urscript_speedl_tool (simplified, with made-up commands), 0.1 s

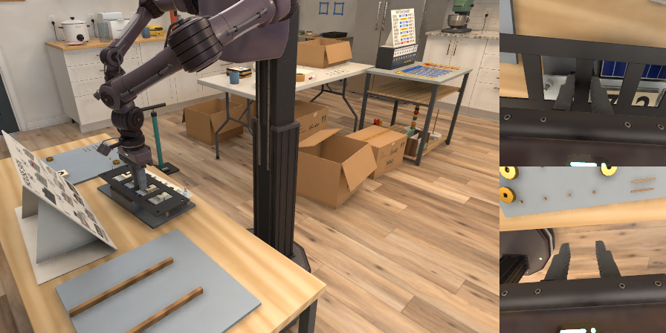R -546 502 1389, 0 100 0, -68 0 73, 35. L -335 505 880, 0 100 0, -72 0 69, 21. Base. Camera 618, -1 46 89, 100 1 0

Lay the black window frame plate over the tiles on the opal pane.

right: speedl(in_tool([0.000, 0.000, 0.000, 0.00, 0.00, 0.00]), a=5)
right: rq_move(174)
left: speedl(in_tool([-0.087, 0.214, 0.014, -0.01, 0.02, -0.07]), a=5)
left: rq_move(255)
set_base([0.000, 0.000, 0.00])
